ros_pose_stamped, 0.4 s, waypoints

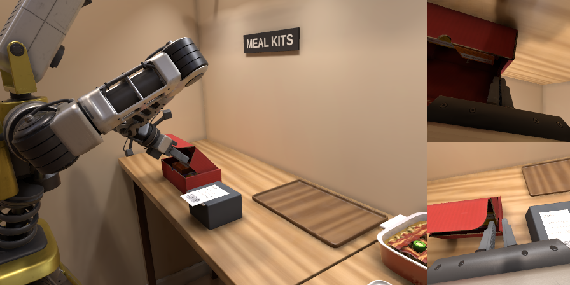R 426 -27 1000, 73 -3 -68, -2 -100 3, 16. L 490 191 975, 78 -11 -61, 12 99 -2, 2. Base. Camera -23 -834 1311, 56 78 -28, 80 -59 -7
right_pose: {position: {x: 0.4262, y: -0.0265, z: 1.0000}, orientation: {x: 0.917, y: -0.002, z: 0.399, w: 0.016}}
right_gripper: {position: 0.0158}
left_pose: {position: {x: 0.4900, y: 0.1911, z: 0.9748}, orientation: {x: 0.048, y: 0.897, z: -0.035, w: 0.438}}
left_gripper: {position: 0.0018}
base: {forward: 0.0000, left: 0.0000, turn_left: 0.000}

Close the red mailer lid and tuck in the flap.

right_pose: {position: {x: 0.4254, y: -0.0413, z: 1.0314}, orientation: {x: 0.937, y: 0.125, z: 0.327, w: -0.001}}
right_gripper: {position: 0.0248}
left_pose: {position: {x: 0.4900, y: 0.1910, z: 0.9741}, orientation: {x: 0.048, y: 0.897, z: -0.036, w: 0.437}}
left_gripper: {position: 0.0000}
base: {forward: 0.0001, left: 0.0000, turn_left: 0.000}
